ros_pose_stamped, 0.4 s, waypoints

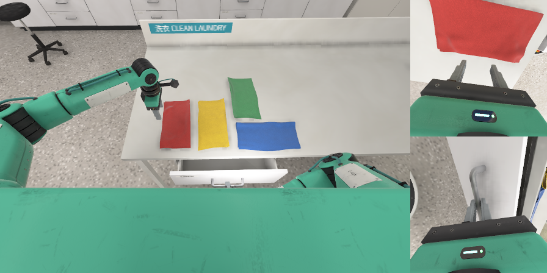R 311 -102 705, 76 1 -65, 65 2 76, 12. L 595 203 890, 0 0 -100, -100 -3 0, 58. Base. Head 0 60. Camera 122 1 1492, 50 0 -87, 0 -100 0
right_pose: {position: {x: 0.3112, y: -0.1020, z: 0.7052}, orientation: {x: 0.635, y: 0.650, z: 0.294, w: 0.296}}
right_gripper: {position: 0.0118}
left_pose: {position: {x: 0.5947, y: 0.2034, z: 0.8898}, orientation: {x: 0.716, y: -0.698, z: -0.002, w: 0.000}}
left_gripper: {position: 0.0582}
base: {forward: 0.0000, left: 0.0000, turn_left: 0.000}
head: {pan: 0.001, tilt: 1.049}

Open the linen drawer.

right_pose: {position: {x: 0.2990, y: -0.1019, z: 0.7048}, orientation: {x: 0.638, y: 0.653, z: 0.288, w: 0.290}}
right_gripper: {position: 0.0000}
left_pose: {position: {x: 0.5947, y: 0.2036, z: 0.8902}, orientation: {x: 0.716, y: -0.698, z: -0.002, w: 0.000}}
head: {pan: 0.001, tilt: 1.046}
